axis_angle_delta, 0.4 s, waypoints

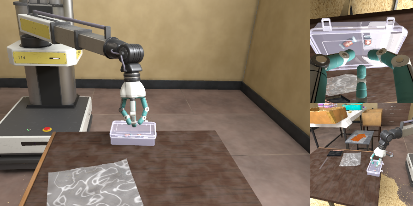R 699 515 68, 26 6 -96, 55 81 20, 27, tips 0 -22 146, 18 11 146, -19 11 147. Camera 1548 472 529, -90 12 -41, 11 99 5

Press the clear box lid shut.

position: 0.0 0.0 -0.6; gripper: 2.7; index: 0.0 0.0 0.0; middle: 0.0 0.0 0.0
